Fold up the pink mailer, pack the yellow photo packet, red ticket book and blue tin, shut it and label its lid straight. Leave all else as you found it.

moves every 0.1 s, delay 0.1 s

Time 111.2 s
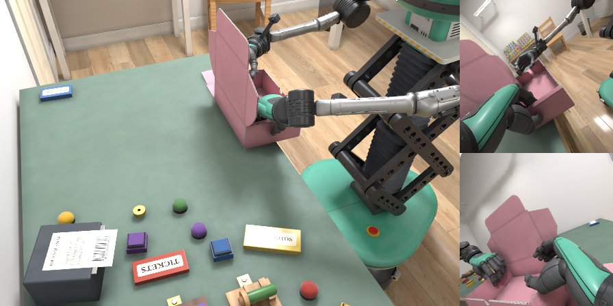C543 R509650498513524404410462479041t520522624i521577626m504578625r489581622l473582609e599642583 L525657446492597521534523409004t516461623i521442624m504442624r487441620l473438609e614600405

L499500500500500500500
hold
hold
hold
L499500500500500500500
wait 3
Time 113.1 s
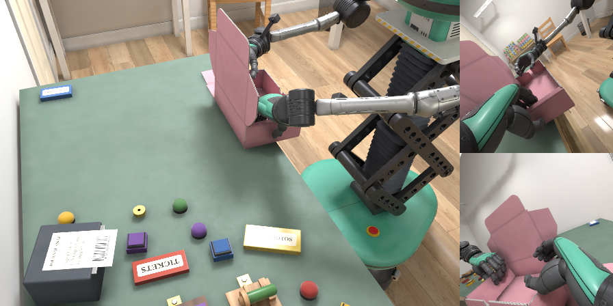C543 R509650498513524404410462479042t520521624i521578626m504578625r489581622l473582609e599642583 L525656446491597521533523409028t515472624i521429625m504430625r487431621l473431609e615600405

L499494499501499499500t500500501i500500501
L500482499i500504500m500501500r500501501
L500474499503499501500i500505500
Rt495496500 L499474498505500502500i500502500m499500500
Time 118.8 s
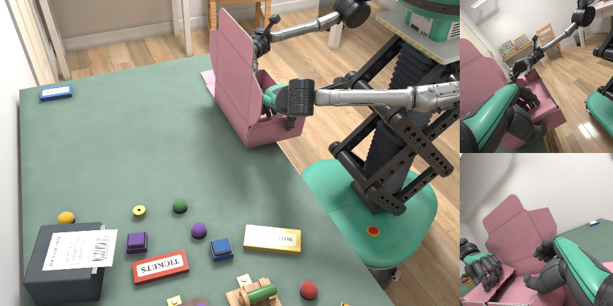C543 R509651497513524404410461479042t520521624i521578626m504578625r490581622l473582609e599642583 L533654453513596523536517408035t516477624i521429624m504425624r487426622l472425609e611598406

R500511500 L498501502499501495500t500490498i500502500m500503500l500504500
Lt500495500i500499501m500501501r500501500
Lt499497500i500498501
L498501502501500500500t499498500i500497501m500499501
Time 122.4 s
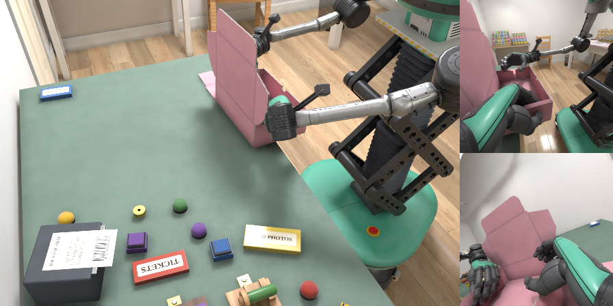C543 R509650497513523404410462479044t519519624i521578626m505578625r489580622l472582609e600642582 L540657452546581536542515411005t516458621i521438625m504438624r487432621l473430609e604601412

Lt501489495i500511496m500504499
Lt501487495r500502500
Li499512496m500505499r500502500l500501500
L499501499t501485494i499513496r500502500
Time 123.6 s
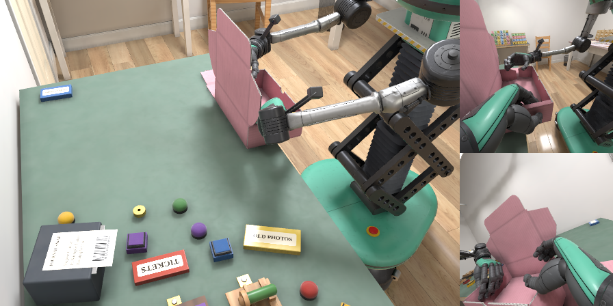C543 R510651497513523403410462479042t521521624i521578626m505578625r490582622l473583609e600642582 L536657450547581535541515410004t516458622i521439625m504439624r487439621l473432609e599600417

L498509497t501480490i499514494r500503499l500501500
L498510497i499515494
L498510497m501507497
L498510497t502480490
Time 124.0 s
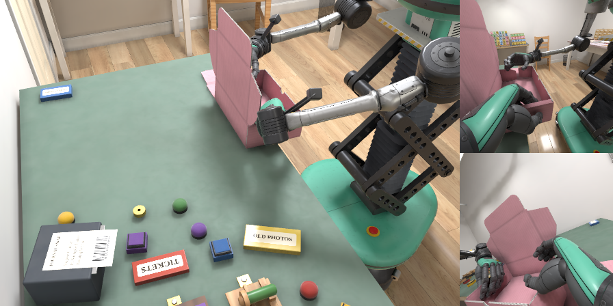C543 R510651498513523403410461479042t521521624i521578626m505578625r490582622l473583609e600642582 L536658450546582535540516410003t517457621i520439625m504439624r487439621l473432609e598600418

Ll499501500
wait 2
L499512497t500482491i500514495m500506498l500502500
L499514498t500483492i500513495
L499516498t500485493i500512496
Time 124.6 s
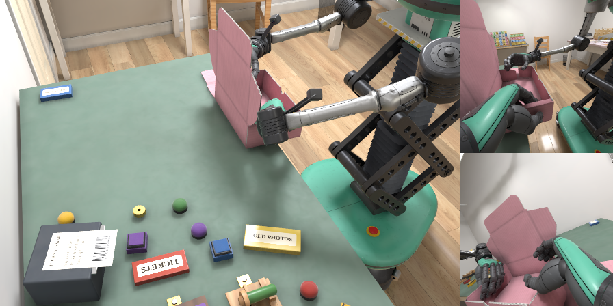C543 R510651498513522403410461479042t521521624i521578626m505578625r490582622l473583609e600642582 L536658450545582535540516410003t519457621i521439625m505439624r487439621l473434609e598600418

L500518498t499485494m500505498
L500518498t499486494i499511496
L501518498l499501500
Lt498487495
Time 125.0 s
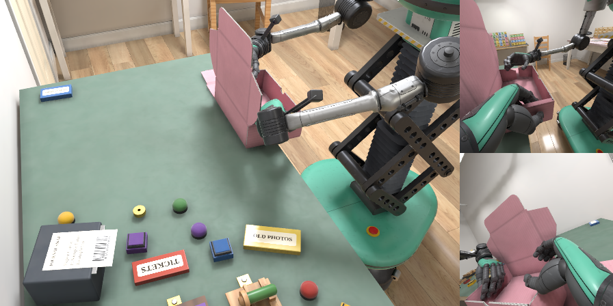C543 R510651498513522403410461479042t521521624i521578626m505578625r490582622l473583609e600642582 L536658450544583534539516410003t520457621i522439625m505439624r487440621l473434609e598601418

hold
hold
L501518498501497493500t497489496i499509497m500504499r500501500l500501500
L501518498501497491500t497490497
L501519498502497490500t497491497m500503499
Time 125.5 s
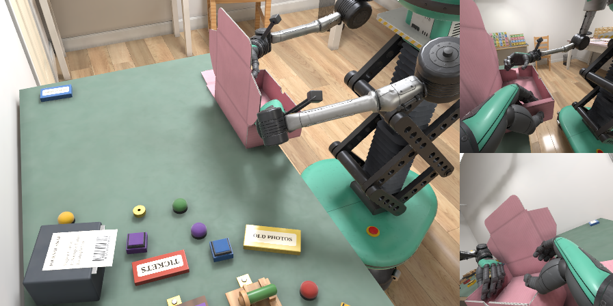C543 R510651498513522403410462479040t522523624i521578626m505578625r489582622l472583609e600642582 L535659450545582535540516410004t520458621i522439625m505440625r487440621l474434609e597601419

L502519498502497490500i499508498l499501500
hold
L504519498501498491500t496491497i499507498
hold
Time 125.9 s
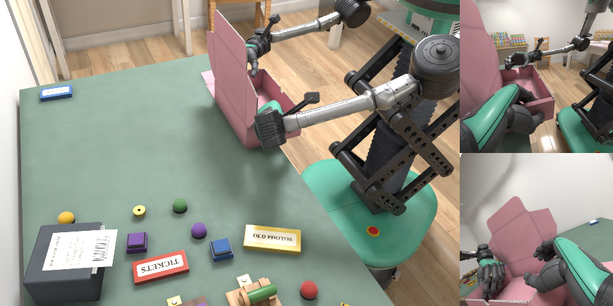C543 R510651498513523404410462479038t523524624i521578626m505578625r489583622l472583609e599642582 L535659450546581536540517410004t521459622i521440625m505440624r487440621l473435609e595601421

hold
hold
Lt497493497i500505498m500502499
Lt499498500i500502500m500501500
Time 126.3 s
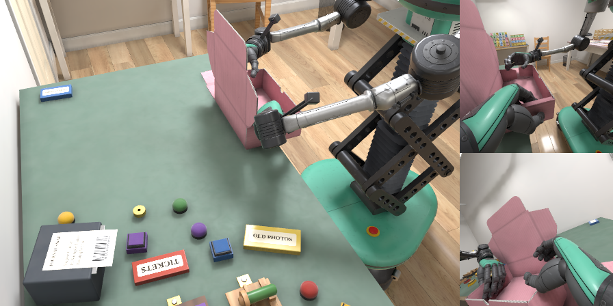C543 R510651498513523404410462479038t523524624i521578626m505578625r489583622l472583609e599642582 L535659450546582535540517410005t521459622i521440625m505440624r487440621l473435609e596601421

Lt500501500i500499500m500499500r500499500l500499500
Lt500501500i500499500m500498500r500498500l500498500
Lt500501500i500498500m500498500r500498500l500498500
hold
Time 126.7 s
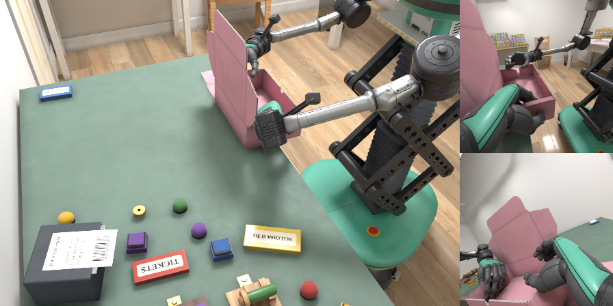C543 R510651498513523404410462479038t523524624i521578626m505578625r489583622l472583609e599642583 L534660450544583535540517410009t521462622i521438625m505438624r487438621l474433609e596601420

Lr500499500
Li500501500l499500500
Lt499499499i500501500
hold
Ll499500500
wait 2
L505518498
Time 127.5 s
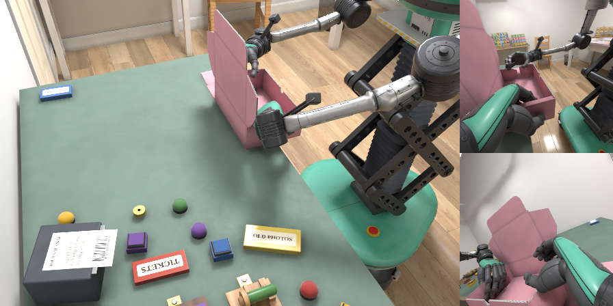C543 R510651498513523404410462479038t523524624i521578626m505578625r489583622l472583609e599642583 L534660450544583535540517410009t521462622i521438625m505438625r487437621l473432609e597601420

L506520498
L506521498l499501500
L507521499
L507521500t499498500
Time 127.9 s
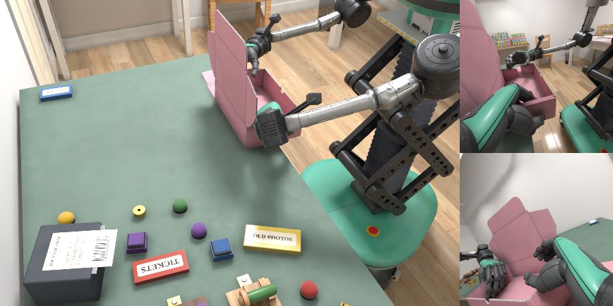C543 R510650499513522403410462479040t523523624i521578626m505578625r489583622l472583609e600642583 L534660449542585534540516410010t521462622i521438625m505438625r487437621l473432609e596601421

R494504496501500499500 L495504497501500499500m500501500
R494504496 L496504497l499502500
Lt499497499
hold
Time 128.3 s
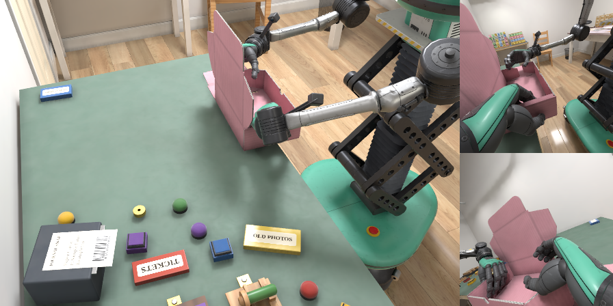C543 R509650497514524404410463478045t519518624i521578626m505578625r489580622l472582609e599642583 L532661447538587532538517409010t520463623i521438625m505438625r487437621l473433609e598600418

hold
Lt501495498
Ll501500500
Lt502493498m500501499
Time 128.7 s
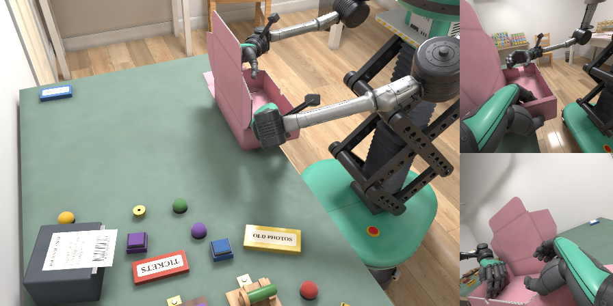C543 R509650497513523404410463478045t519518624i521578626m505578625r489580622l472582609e599642583 L532660448540585533539517410012t519464623i521438625m505438625r487437621l472433609e597600419

Lr500501500l501499500
L499500500500500500500t503492497
hold
Lt503491497
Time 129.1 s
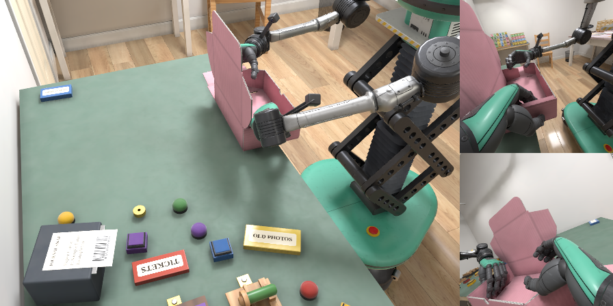C543 R509650497513523404410463478045t519518624i521578626m505578625r489580622l472582609e599642583 L532660448539586532538517409011t520463623i521438625m505438624r487437621l473432609e597600419

Lt503491497
hold
Lt503492497i500499500m500499500r500499500l500498500
Lt503493497i500498500r500498500
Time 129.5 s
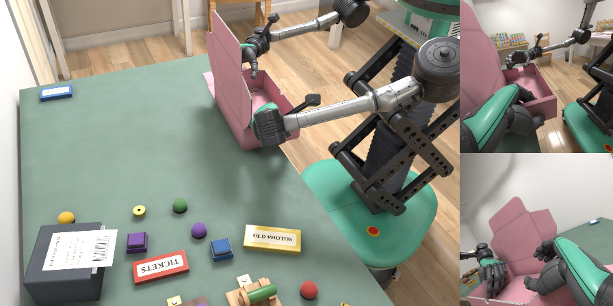C543 R509650497513523404410463478045t519518624i521578626m505578625r489580622l472582609e599642583 L532660448539586533539517409011t520463623i521437625m505437624r487437621l473432609e597600419

Ll500498500
Lr500499499
hold
Lm500500499
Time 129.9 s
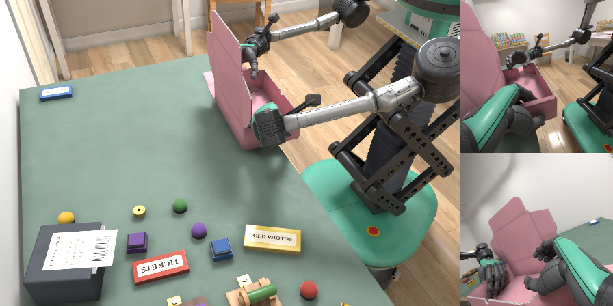C543 R509650497513523404410463478045t519518624i521578626m505578625r489580622l472582609e599642583 L532660448539586533539517409013t521463622i521436625m505436625r487435621l473430609e597600419

Lr500501500
hold
hold
L501505501501499497500
L502508501502499496500m501501500r500501500
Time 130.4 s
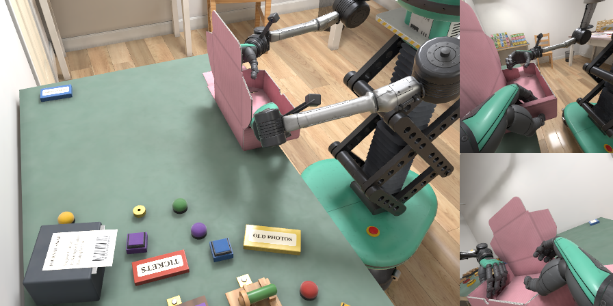C543 R509650497513523404410463478045t519518624i521578626m505578625r489580622l472582609e599642583 L532660448540586533539517410013t521463622i521436625m505435624r487435621l473430609e597600419

L502509501501499496500
L502510500t496503501i500503500m499500501r500502501l499499500
L502510500t494506502i500505500m499502501r500504501
Lt494506502m499503501r500499500
